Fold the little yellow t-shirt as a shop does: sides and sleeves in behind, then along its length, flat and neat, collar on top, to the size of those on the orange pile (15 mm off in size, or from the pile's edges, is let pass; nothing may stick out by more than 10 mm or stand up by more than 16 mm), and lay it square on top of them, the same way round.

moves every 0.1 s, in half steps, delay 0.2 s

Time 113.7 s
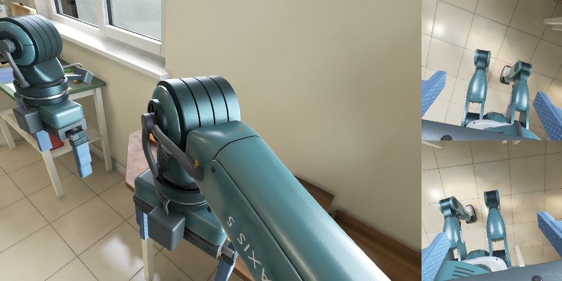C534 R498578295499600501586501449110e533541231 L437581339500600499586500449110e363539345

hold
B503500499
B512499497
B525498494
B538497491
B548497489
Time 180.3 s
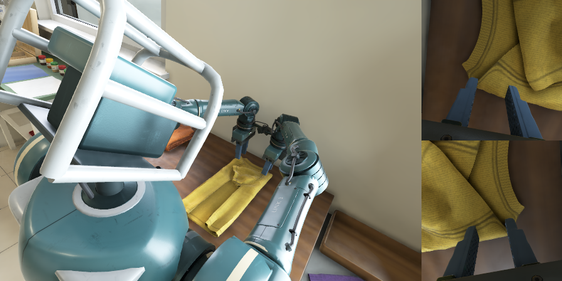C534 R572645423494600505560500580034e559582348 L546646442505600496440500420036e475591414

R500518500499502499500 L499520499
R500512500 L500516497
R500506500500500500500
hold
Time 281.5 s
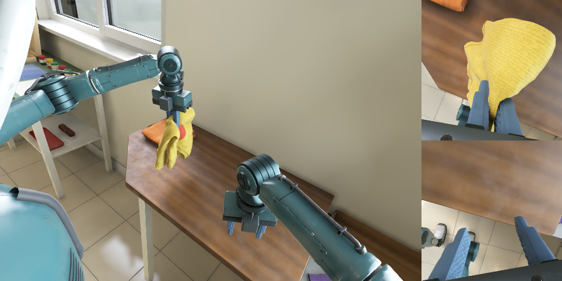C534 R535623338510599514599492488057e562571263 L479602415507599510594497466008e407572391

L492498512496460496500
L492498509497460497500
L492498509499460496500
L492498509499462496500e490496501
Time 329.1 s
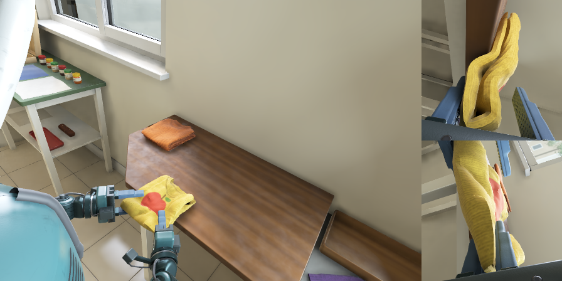C534 R480652368480506598505400507008e544616273 L463650377595507530506400507050e347631325

L500504500e501500501
L500502500500500500496e500500503
Le500500503
L500500500500500500496
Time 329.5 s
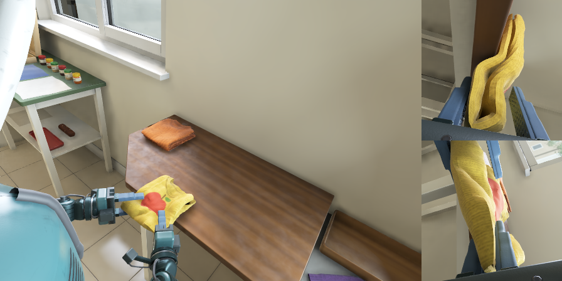C534 R480651368480506598505400507008e544616273 L463651377595507530505400507042e347631325

hold
L500500500500500500496
hold
L500500500500500500496
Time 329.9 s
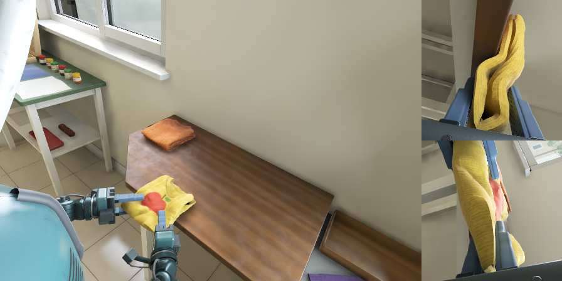C534 R480651368480506598505400507008e544616273 L463651377595507530505400507034e347631325

hold
L500500500500500500496
hold
L500500500500500500496
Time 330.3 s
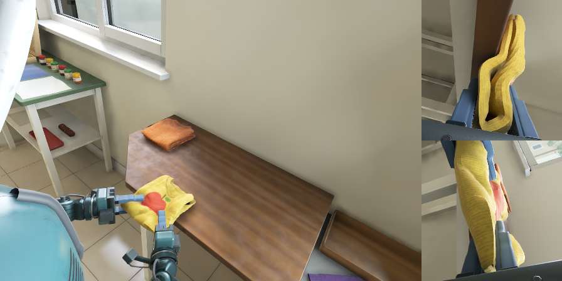C534 R480651368480506598505400507008e544616273 L463651377595507530505400507026e347631325

hold
L500500500500500500496
hold
L500500500500500500496
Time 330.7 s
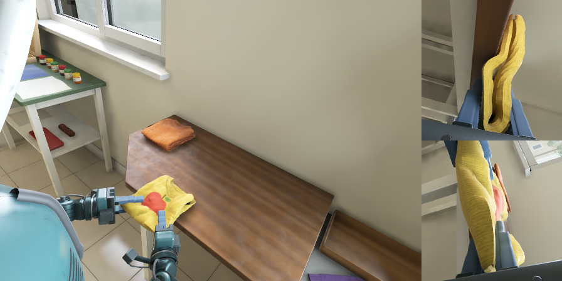C534 R480651368480506598505400507008e544616273 L463651377595507530505400507019e347631325

hold
L500500500500500500496
hold
L500500500500500500497
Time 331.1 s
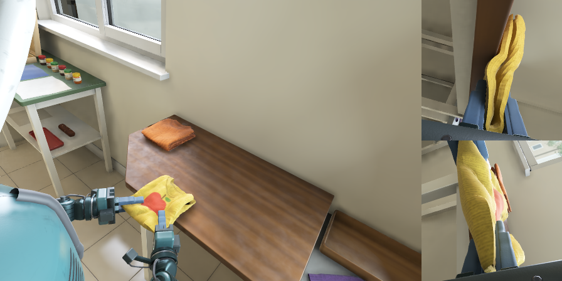C534 R480651368480506598505400507008e544616273 L463651377595507530505400507012e347631325

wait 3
L500500500500500500497
L501500501500500500506
L501500501500500500506
L500500500
